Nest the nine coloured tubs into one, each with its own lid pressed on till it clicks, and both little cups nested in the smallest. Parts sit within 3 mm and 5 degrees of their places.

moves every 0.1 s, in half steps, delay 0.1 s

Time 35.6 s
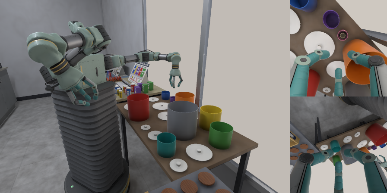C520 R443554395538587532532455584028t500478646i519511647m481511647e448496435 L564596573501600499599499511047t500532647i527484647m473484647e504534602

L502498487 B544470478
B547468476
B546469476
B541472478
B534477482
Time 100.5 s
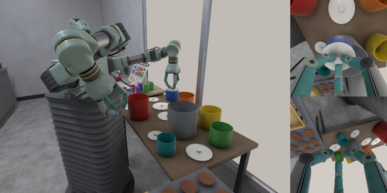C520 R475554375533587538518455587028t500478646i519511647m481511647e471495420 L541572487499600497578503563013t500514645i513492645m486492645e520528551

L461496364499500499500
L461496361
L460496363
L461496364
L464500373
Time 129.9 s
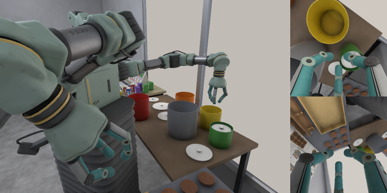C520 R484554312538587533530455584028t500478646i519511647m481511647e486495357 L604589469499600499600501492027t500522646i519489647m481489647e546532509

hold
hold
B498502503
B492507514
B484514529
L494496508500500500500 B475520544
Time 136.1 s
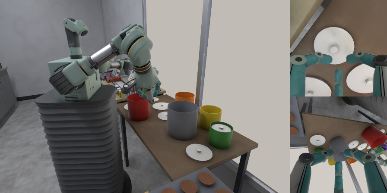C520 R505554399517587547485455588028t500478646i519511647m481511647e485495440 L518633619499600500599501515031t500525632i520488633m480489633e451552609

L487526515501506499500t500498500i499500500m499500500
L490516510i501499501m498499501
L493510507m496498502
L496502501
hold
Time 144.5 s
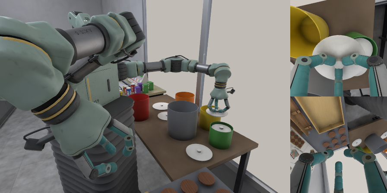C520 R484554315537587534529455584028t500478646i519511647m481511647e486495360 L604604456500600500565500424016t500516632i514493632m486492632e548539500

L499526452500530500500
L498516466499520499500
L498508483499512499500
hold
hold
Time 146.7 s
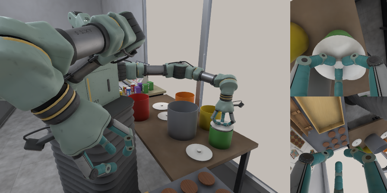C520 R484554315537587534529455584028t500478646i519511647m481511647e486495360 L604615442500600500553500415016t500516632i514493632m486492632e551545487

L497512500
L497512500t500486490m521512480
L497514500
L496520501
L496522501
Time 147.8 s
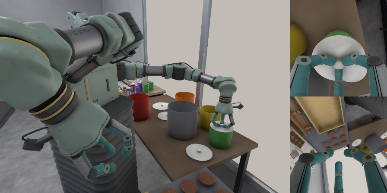C520 R484554315537586534529455584028t500478646i519511647m481511647e486496360 L605617442500600499553499415016t500516631i514492632m486492632e551546486

L496460501501502501500
L496436501500506500500
L496414501500510500500
L494410503500512500500
L494410503500512500500
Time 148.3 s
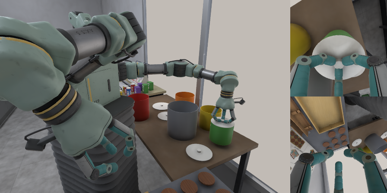C520 R484554315537587534529455584028t500478646i519511647m481511647e486495360 L605606442500600500549500413016t500516632i514493632m486492632e551539488

L496412501500512500500
L499416501500512500500
L498416504500512500500
L498418518500514500500
L499422537500514500500
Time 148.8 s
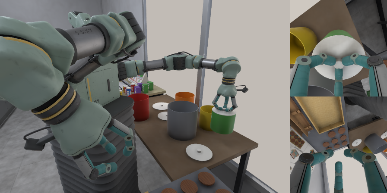C520 R484555315537587534529455584028t500478646i519511647m481511647e486495360 L605589443500600500541500409016t500516632i514493632m486492632e550529489

L499438561500514500500
L501454581500516500500
L503472603500518500500
L504484619500520500500
L505492629501520501500
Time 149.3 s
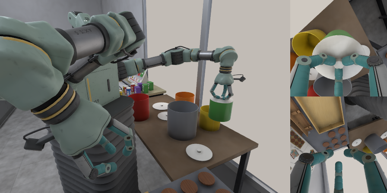C520 R484554315537587534529455584028t500478646i519511647m481511647e486495360 L606581461500600499530500405016t500516632i514493632m486492632e547524500

L505494629501520501500
L504494622501518501500
L502494608501518499500
L501494584501514499500
L499494558501510499500t500485489m521512481
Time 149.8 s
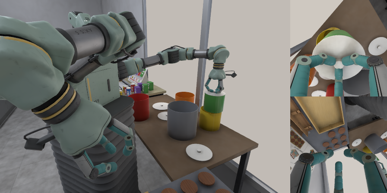C520 R484554315537587534529455584028t500478646i519511647m481511647e486495360 L607580484499600500518500402016t500516632i514493632m486492632e543524511

hold
L497494511500502500500
L496494501
hold
hold
L496498501
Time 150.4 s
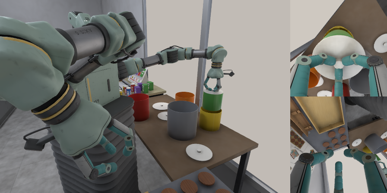C520 R484554315537587534529455584028t500478646i519511647m481511647e486495360 L608580489499600500514500401016t500516632i514493632m486492632e542524514

L496504501
L494518500
L496530498
L496542498
L496550498
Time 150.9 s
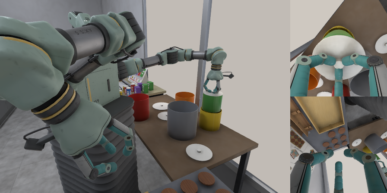C520 R484554315537587534529455584028t500478646i519511647m481511647e486495360 L608585489499600500514500401016t500516632i514493632m486492632e542527515

L494554500
L494558500499500499500
L494558500
L496556498
L497556500
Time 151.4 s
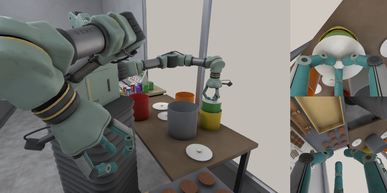C520 R484554315537587534529455584028t500478646i519511647m481511647e486495360 L608599489499600500514500401016t500516632i514493632m486492632e542534516

L497556500
L496556498
L496554498
L496548498
L496536501
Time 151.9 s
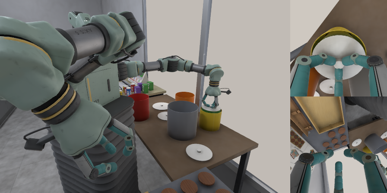C520 R484554315537587534529455584028t500478646i519511647m481511647e486495360 L608611489499600500514500401016t500516632i514493632m486492632e543540515

L496520498
hold
L496498498
hold
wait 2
L497494500501500501500
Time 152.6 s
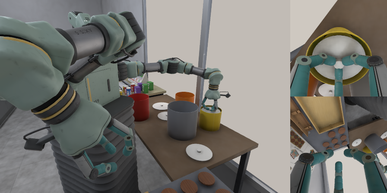C520 R484554315537587534529455584028t500478646i519511647m481511647e486495360 L608615489499600499514500401016t500516632i514493632m486492632e543542515

L497496500
L497500497
L496502498
L496502498
L497500500t500488492i483509487m516510486
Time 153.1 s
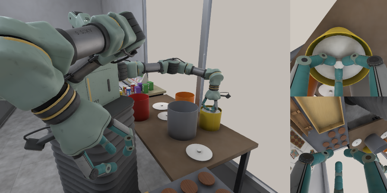C520 R484554315537587534529455584028t500478646i519511647m481511647e486495360 L608616489499600500514500401016t500516632i514493632m486492632e543542514

Lt500496497i494503496m506504496
Lt500501500i501500500m499500500
Lt500502500i502499500m498499500
Lt500504500i503498500m497498500
Lt500504500i504498500m497498500
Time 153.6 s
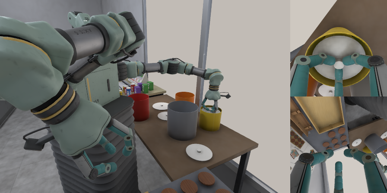C520 R484554315537587534529455584028t500478646i519511647m481511647e486495360 L608616489499600500514500401020t500519632i515492632m484491632e543543514

Lt500504500i504497500m496497500
Lt500502500
Lm499499500
L494494500i502498501
L496492498
hold
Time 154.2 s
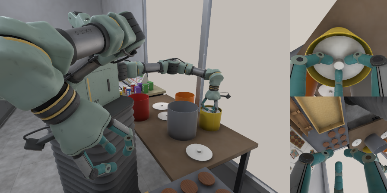C520 R484554315537587534529455584028t500478646i519511647m481511647e486495360 L608616489499600500514500401028t500522632i519489632m481489632e543542514

L497492500i499500500
Lt500500501
Li499501500
hold
hold
L496470498t500501500i501500500m499499500
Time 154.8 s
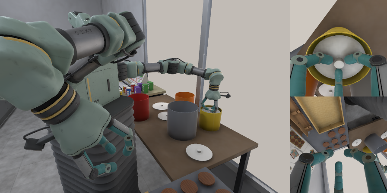C520 R484554315537587534529455584028t500478646i519511647m481511647e486495360 L608615489499600500514500401028t500522633i519489633m481489632e543542514

L493444495
L487424480
L473424459
L456436429
L440450403
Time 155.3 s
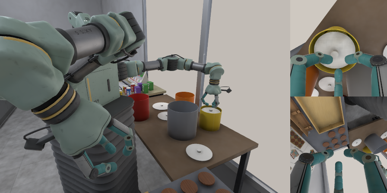C520 R484554315537587534529455584028t500478646i519511647m481511647e486495360 L606604485499600500514500401030t500523633i520489633m480488632e543537516

L432460386
L428466378
L425474376
L424482377
L423494375
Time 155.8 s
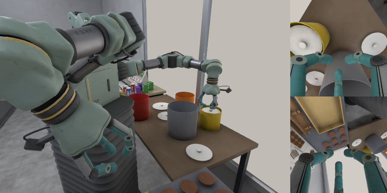C520 R484554315537587534529455584028t500478646i519511647m481511647e486495360 L590597459499600500514501401030t500523633i520489633m480488632e544532512

L425508378500500500500
L429530383
L435554394
L444582410
L452604425
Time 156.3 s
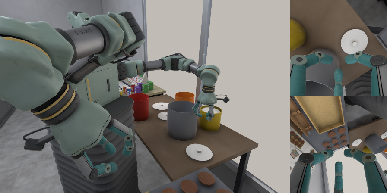C520 R484554315537587534529455584028t500478646i519511647m481511647e486495360 L577605435499600501514501401030t500523633i520489633m480488632e549536499

L461620441499500499500
L468626451
L473622459
L476610465
L483586472
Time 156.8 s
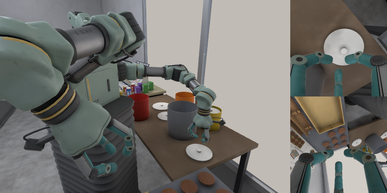C520 R484554315537587534529455584028t500478646i519511647m481511647e486495360 L570630424500600501514501401030t500523633i520489633m480488632e550552489

L485560481
L492532488
hold
L497500500
hold
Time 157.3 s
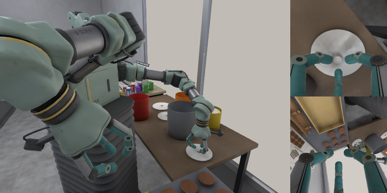C520 R484554315537587534529455584028t500478646i519511647m481511647e486495360 L569639422500600500514500401030t500523633i520489633m480488632e550557486

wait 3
L499496501
hold
hold
L499502501
L500506503
L500512503
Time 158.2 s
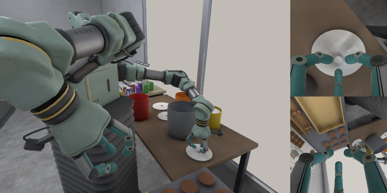C520 R484554315537587534529455584028t500478646i519511647m481511647e486495360 L569639422500600500514500401030t500523633i520489633m480488632e549557486

L499516501
L497518500
L497514500
L497508500
hold
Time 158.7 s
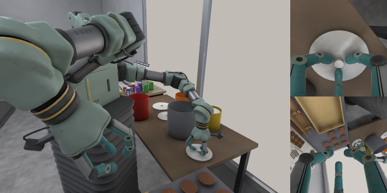C520 R484554315537587534529455584028t500478646i519511647m481511647e486495360 L569643422500600500514500401030t500523633i520489633m480488632e549560486

hold
Lt500495500i496502500m503502500
Lt500494500i495502500m504503500
Li495502500
Lt500496500i495503500m504503500
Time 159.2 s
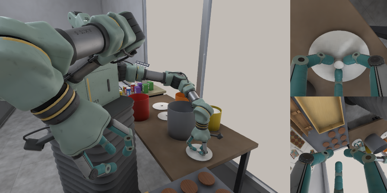C520 R484554315537587534529455584028t500478646i519511647m481511647e486495360 L569643422500600500514500401021t500518633i516491633m483490632e549560485

Lt500496500i495503500m504502500
Lt500499500i498502500m502501500
Lt500495496i492505494m508504495
Lt500489491i484509486m516509487
Lt500484487i479512479m521512480
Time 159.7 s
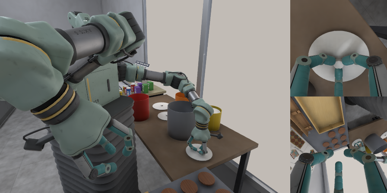C520 R484554315537587534529455584028t500478646i519511647m481511647e486495360 L569643422500600500514500401016t500516632i513492633m486492632e549560486

Lt500485489i479512481m520512482
hold
hold
L499474501
L499446501
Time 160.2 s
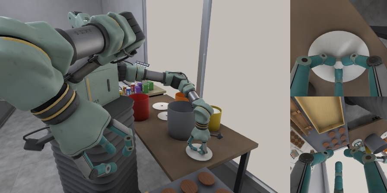C520 R484554315537587534529455584028t500478646i519511647m481511647e486495360 L569642422500600500514500401016t500516632i513492632m486492632e549559486

L500408500
L499384499
L499368499
L497364500
L497364500
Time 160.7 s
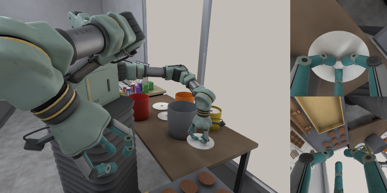C520 R484554315537587534529455584028t500478646i519511647m481511647e486495360 L569620422500600500514500401016t500516632i513492632m486492632e551546489

L500366503
L506376516501504501500
L519392535500508500500
L533420562500510500500
L546446585500510500500
